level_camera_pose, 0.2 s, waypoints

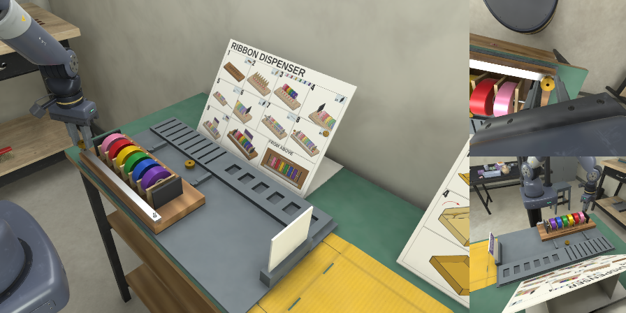R -402 562 779, 0 100 0, -96 0 28, 27. Base. Camera 637, 1 61 79, 100 -1 0
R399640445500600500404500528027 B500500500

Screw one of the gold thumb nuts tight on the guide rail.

R399642445499600500404499529017
